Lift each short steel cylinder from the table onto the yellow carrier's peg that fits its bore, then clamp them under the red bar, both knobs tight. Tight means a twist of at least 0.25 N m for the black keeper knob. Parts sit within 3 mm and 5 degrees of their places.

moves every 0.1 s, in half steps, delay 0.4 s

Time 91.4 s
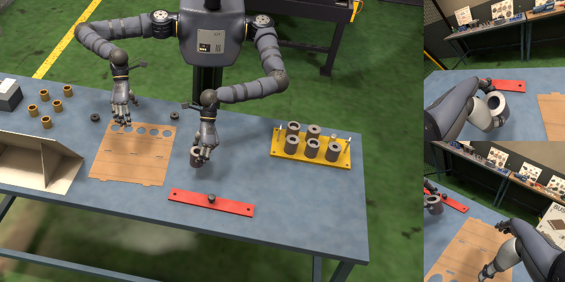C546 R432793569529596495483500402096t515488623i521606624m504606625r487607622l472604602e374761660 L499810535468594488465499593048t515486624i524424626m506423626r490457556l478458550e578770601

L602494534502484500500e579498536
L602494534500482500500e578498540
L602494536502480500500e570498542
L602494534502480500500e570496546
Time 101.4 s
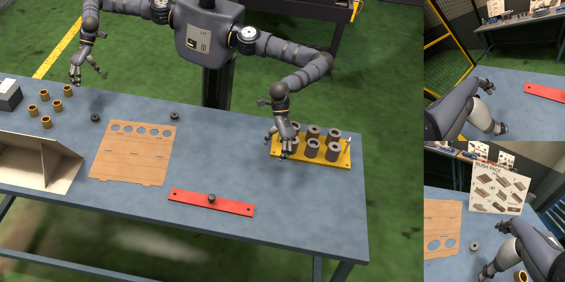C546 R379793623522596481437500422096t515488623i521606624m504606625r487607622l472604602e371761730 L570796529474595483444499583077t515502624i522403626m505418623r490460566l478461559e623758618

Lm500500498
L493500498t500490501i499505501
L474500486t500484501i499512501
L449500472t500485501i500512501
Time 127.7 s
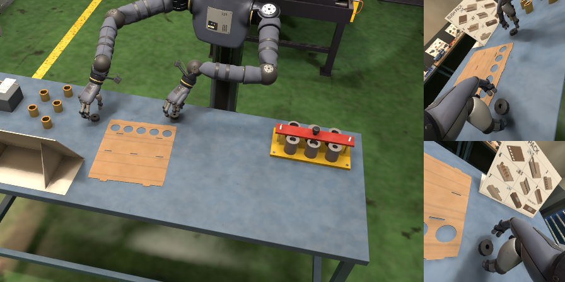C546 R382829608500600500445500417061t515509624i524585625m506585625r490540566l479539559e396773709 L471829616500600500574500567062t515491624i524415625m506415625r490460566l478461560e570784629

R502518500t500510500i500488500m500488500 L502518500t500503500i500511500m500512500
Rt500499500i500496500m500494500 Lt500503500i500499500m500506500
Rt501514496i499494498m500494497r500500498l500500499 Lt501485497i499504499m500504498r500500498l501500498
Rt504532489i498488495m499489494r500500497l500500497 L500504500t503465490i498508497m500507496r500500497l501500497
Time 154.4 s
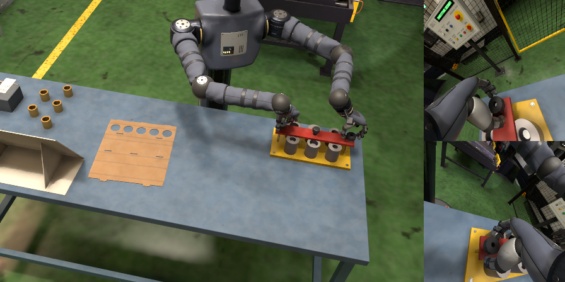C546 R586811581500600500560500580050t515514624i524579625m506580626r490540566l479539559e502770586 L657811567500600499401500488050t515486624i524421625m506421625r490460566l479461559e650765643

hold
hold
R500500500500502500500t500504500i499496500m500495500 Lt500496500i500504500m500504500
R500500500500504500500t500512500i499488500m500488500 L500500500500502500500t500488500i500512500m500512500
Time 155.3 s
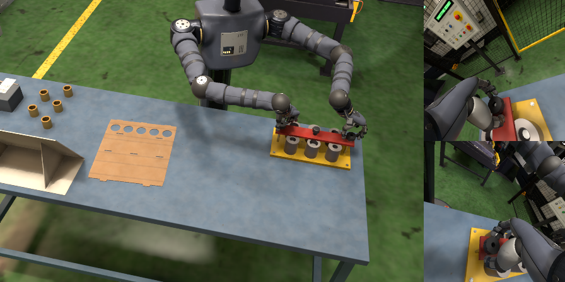C546 R586811581500600500562500579037t515520624i524572626m506572626r490540566l479539559e501770586 L657811567500600500401500489037t515480624i524428625m506428625r490460566l479461559e651765643

R500500500500586500500t505540483i497479493m499482491 L500500500500586500500t503460484i498520494m499519492
R500500502500588498500t505541483i497477492m499480491r500500497l501501497 L500498502500588500500t503460484i498521494m499520492r500500497l501500497e539496571
R500500502500584498500t505538485i497477493m500481493r500500497 L500498502500584500500m500521492r500500497
R500500502500582500500t506541483i498476492m500480492l500500498e479476497 L502498501498582500500i497521493l500500498
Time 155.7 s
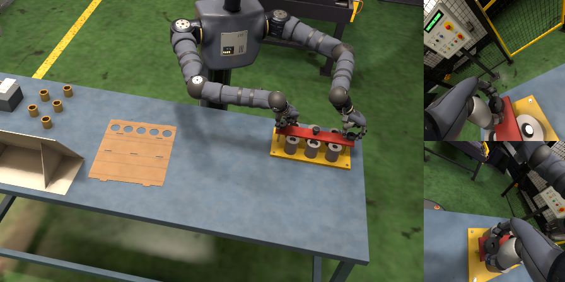C546 R586811581499600500576501565034t514521625i524570626m506569626r490540565l479539559e495770584 L657811567500600500400500509034t516479624i523430626m506430625r490460565l479461559e654765647

R502500501500584500500r500500497l500500498e494500500 L500498500499584502500r500500497l500500498
R502500501500590500500i497477493l500500498 L500500500500586502500e515496544
R500500502500590500500r500501497l500501498e532498502 L500498502500588500500t502460483r500499497l500499498
R502500501500586500500 L500500502498586500500
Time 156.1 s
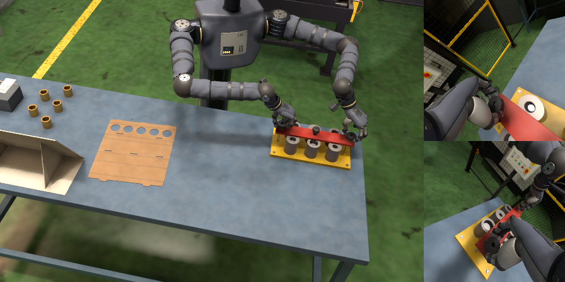C546 R586811581500600499600500508031t514523624i523570625m505569625r490540561l479540555e483765582 L657811567501600501425500567032t516477624i524430625m505430625r490460562l479461555e662765661

R502500501500586500500 L502500501499584502500
R502500501500586500500r500501499l500501499 L502498500500582502500r499499498l500499499
R502500500500584500500 L502500500500582500500
R504500499500588502500e580498521 L502500500500588500500
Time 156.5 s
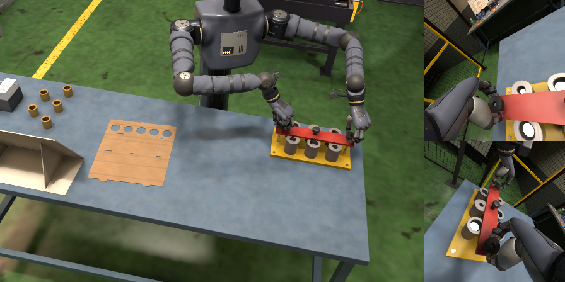C546 R586811581499600500585500447031t513523624i524569625m505568625r490540558l479540553e485764582 L657811567501600501480499598032t516477624i524431625m506430625r490460559l479460553e665764670

R504500501500600502500t508542482r499501499l500501499e594482530 L502500500500598500500r500498499l500499499
R504500501499588502500e580480529 L502500500500586502500
R502498500499546502500 L502498500500548502500
R502498500500514502500
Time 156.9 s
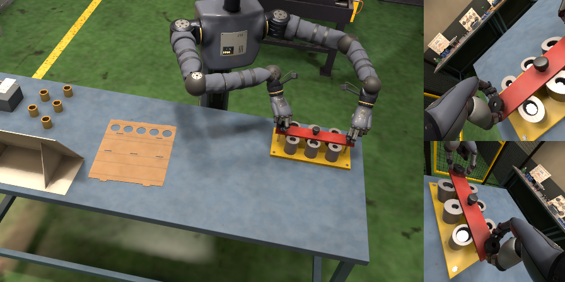C546 R586811581501600500538500407031t513523624i523569626m505568625r490542557l478541552e497765584 L657811567500600500540500591032t516477624i524431625m506430625r490458557l478459552e663767667

hold
hold
R504500499500500502500t505525493i499487497m501489496 L500498500502498500500t500477493i499512497m500512496
R504500499500498502500t500502500i500499500m500499500 L502500500502496500500t500498500i500501500m500501500
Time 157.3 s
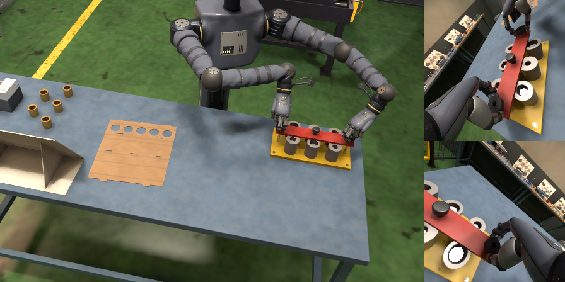C546 R586811581501600500483500401031t512523624i523569626m505568625r490542556l478542551e511762589 L657811567500600499583501556032t516477624i524430625m506430625r490457556l478458551e657767653

R504498499500494502500t500499500i500501500m500501500 L502500500500494500500t500501500i500499500m500499500
R502500500500488502500t500498500i500503500m499503500 L502500500500488500500t500502500i499497500m500497500
R502500501500472502500t501498500i500504500m500504500 L502500500500472500500t500502500i499496500m500497500
R500500502500454500500t501494500i500507500m500507500r500499502l500499501e461488483 L500500500500454500500t500507500i500493500m500494500r500501502l500501501
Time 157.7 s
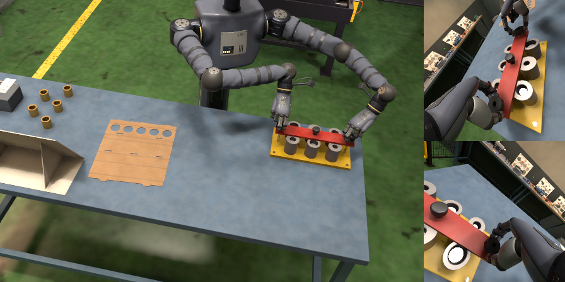C546 R586811581500600500482500402032t513522624i524569626m505569625r490542556l478542551e511762589 L657811567500600500583500556032t516477624i524431625m506430626r490457556l478458551e657767652

R498500500502432500500t502491499i500508499m501510499r500499504l500499502 L499500502500432500500t499508500i500490500m500493500r500502504l500502504
R498498500502418500500t502495500i500505500m501506500l501498505 L499498502500418500500t499505500i500494500r500504505l501503504
R498498500500414500500t502499500r500499506l501499503 L496498501498414500500i500499500r500502506l501501505
R498500500500414500500l501498505e430500485 L496498499499414502500r500500504e514478540
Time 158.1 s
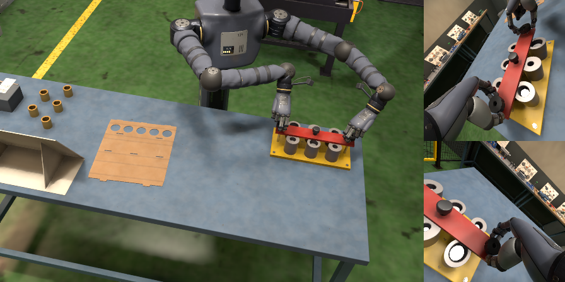C546 R587811581500600500493500400038t512519624i524572626m505572626r490542556l478542551e509762588 L657811567500600500576500565038t516480624i524427625m506427626r490457556l478458551e659768656

R498502499502414500500m501499500r500499505 L498500500500416502500r500499503l500500503
R498500499502414500500r500500502l500499504 L500500500500416502500r500500502
R498500499502414500500t500501500r500500502l500500502e455496495 L500500498500414500500t500499500r500500502l500500502
R500498498502416500500 L500498498500414500500r500500502
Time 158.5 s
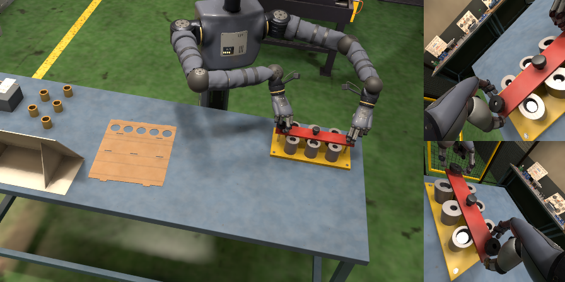C546 R587811581500600500555500416052t514513624i524579626m506580626r490541562l478540555e492761583 L657811567501600500522500598052t515487624i524420626m506420626r490460562l478461556e665765670

R501498498501418498500 L500498498500416500500
R502500500501420498500 L500502500500418500500l501500501
R500500498500418500500 L500502500500416500500
R500500500500414500500 L502502500502414500500
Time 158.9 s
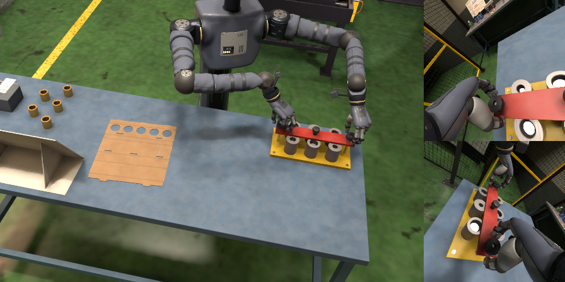C546 R586811581499600500591501458051t515514624i524579626m507579626r490540565l478539559e484761582 L657811567500600500468500595051t515486625i524421626m506420626r490460564l478461558e665764669

R500502500502410500500 L500500500502410500500
R500502500500402500500 L500502500502400501500
R500500502500410500500 L498502500502410501500
R500498502500448500500 L498502500504448499500
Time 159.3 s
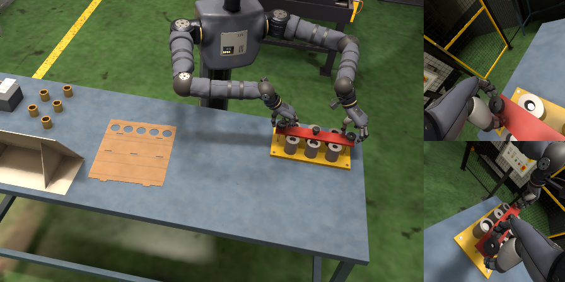C546 R586811581499600500598501517050t515514624i524579626m507579626r490540566l478539559e484765582 L657811567499600499419500558051t515486625i524421626m506420626r490459566l479461559e661764660

L499500502
hold
hold
R500500500500500500500
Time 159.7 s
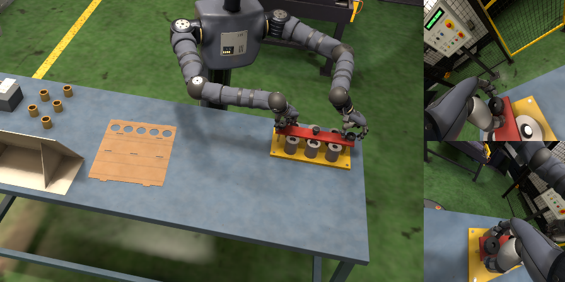C546 R586811581500600500566500575050t515514624i524579626m507579626r490540566l478539559e499770585 L657811566500600499400500495051t515486625i524421626m506420626r490459566l479461560e652766645

Rt500503500i500497500m500497500 Lt500498500i500503500m500503500
R500502500500502500500t500511500i500489500m500489500 Lt500489500i500511500m500512500
R500500500t500512500i500487500m500487500 L500498500500502502500t499488500i500512500m500513500
R500500500500506500500t500511500i500486500m500487500 L500498500500506500500t499489500i500513500m500513500
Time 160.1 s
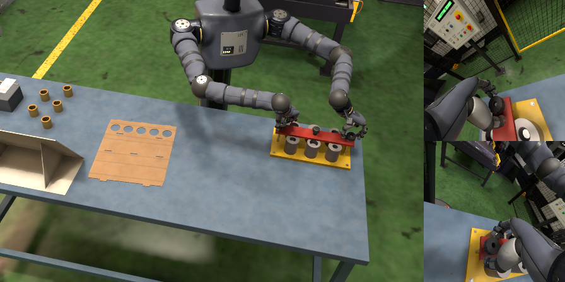C546 R586811581500600500560500580050t515514624i524579626m507579626r490540566l478539559e501770586 L657811567501600500401501488051t515486625i524421626m506420626r490459566l479461560e650766642

R500500500500510500500t501503499i500497499m500498499 L500500502500510500500t500497499i499503499m500503498
R500500498500524500500t502521494i498490496m499492495r500500498l501500499 L498500500500524500500t502480494i498509497m500509495r500500498l500500498e516494521
R498500499500542500500t504536487i497484494m499486493r500500497l501500497 L498500500500544500500t503464486i497515494m500515492r500500497
R498500499498566500500t505542483i497479493m499482492 L498498500498566500500t503459483i498520493m499519492l500500497
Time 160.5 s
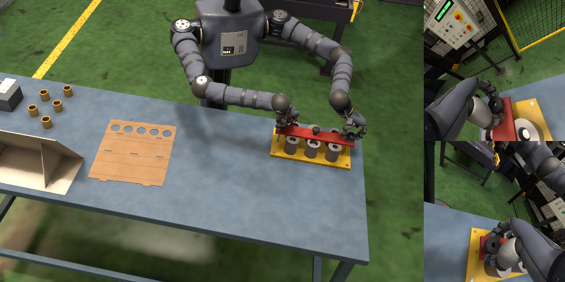C546 R586811581500600500561500579035t515521625i524571626m507571626r490540566l478539559e501770586 L657811567500600500401500488036t515479625i524429626m506429626r490459566l479461560e650766642

R500498500498584500500t505539484r500500497e431486487 L500498500498582500500r500500497
R500498502500588498500t505540483i497476492m499480492r500500497l501501498 L500498502500588500500t503460483i498522493m499521491r500500497l501499498
R500498502500586498500l501501498 L500498502500586500500l501499498
R500498502500582500500r500500497l500501498 L500498500500582500500t502461483r500500497l501499498e528492561
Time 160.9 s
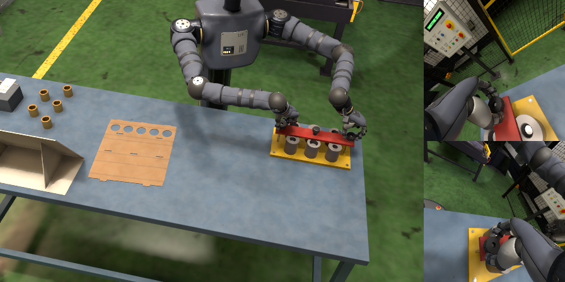C546 R586811581499600500574500567033t515522624i524570625m506569625r490540564l479539558e496770585 L657812567500600500400500507033t516478624i523430625m506430625r490459564l479461558e653765647

R500500502500584500500e494500500 L500498500498584500500
R500498502502588500500t506541483r500501497l500500498 L500498500499588502500r500499497l500500498
R502498500501590498500 L500498500499588502500
R502498500500588500500r500501498l500501498 L500498500498586500500m501520492r500499498l500500498
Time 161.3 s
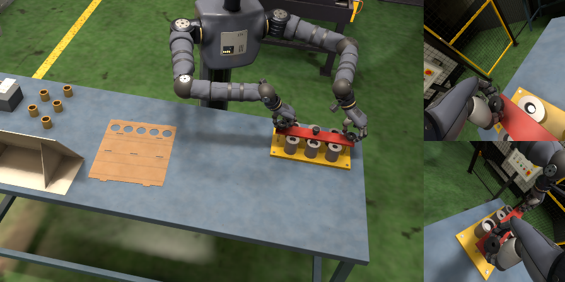C546 R586811581499600499600501503031t514523624i525570625m506569625r490540561l479540555e483765582 L657812567500600501428500570031t517476624i525431625m505430625r490460561l479460555e663765664

R502498501498586500500 L502498500500584500500
R502498501498584500500 L502498500500584500500r499499498l500499498
R502498500500584502500t508541483r500501499l500501499e569494513 L500498500498584500500
R502498500500588502500 L502498500498586500500
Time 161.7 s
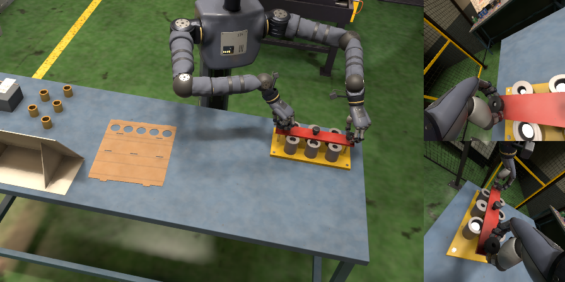C546 R586812581500600500586500450031t513523624i525569625m506569625r490541558l479540553e484765582 L657812567500600501477499597031t516477624i525431625m505430625r490459558l479459553e665764670

R502498500500598502500e589484527 L502498500500596500500
R502498500500592502500e582478529 L500498500500592500500
R502498500499556502500 L500498500500556500500
Rt510541482r499501499
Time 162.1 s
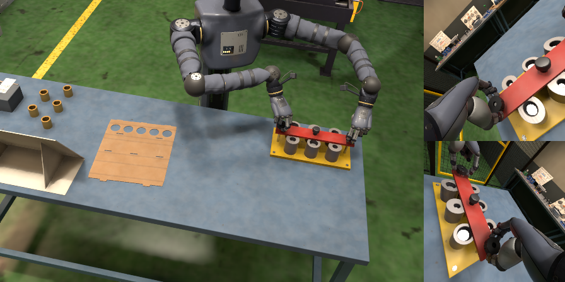C546 R586812581501600500541500409031t512523624i525569625m506569625r490541557l478541552e496765584 L657812567500600500538500593032t516477624i525431625m507430625r490458556l478459551e664767667

hold
hold
hold
hold
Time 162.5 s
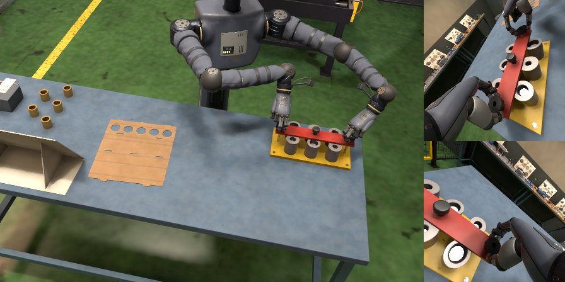C546 R586812581501600500484500401031t512523624i525568625m505569625r490542556l478542551e511763589 L657812567499600499583501556032t516477624i525431625m507430625r490458556l478458551e657768653

L500496502
L502494501
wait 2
Rt507529491i497485495m500488495 Lt501473491i497514496m499514495r500499500
R504498499500498500500t502507499i499496499m500497499 L500496500500498500500t500493499i499503499m500504499r500499500
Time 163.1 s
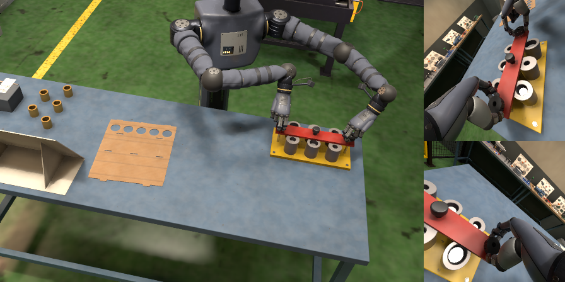C546 R586812581500600500482500402031t513522624i525568625m505568625r489543556l478542551e511763589 L657812567500600500583500556032t516477624i525431625m507430625r490458556l478458551e657768652

R504498499500494500500t500499500i500501500m500501500 L500496500500494500500t500501500i500499500m500499500r500501500
R502498501500488502500t500498500i501503500m500502500 L502496501500488500500t500502500i500498500m500498500r500501500
R502498501500472502500t501498500i501504500m500504500 L502496501500472500500t500502500i500497500m500497500
R500500502502454501500t501495500i500505500m500505500r500500501l500500501 L500498502500452500500t500505500i500495500m500495500r500500501l500500501
R498500500502434501500t502491500i500508500m501510500r500499504l501498503 L500500502500432500500t500508500i499491500m500491500r500501502l500501503
R496500501500418500500t501494500i499507500m501507500l501497504e428490477 L499502502500418500500t500506500i499492500m500494500r500501506l501503504
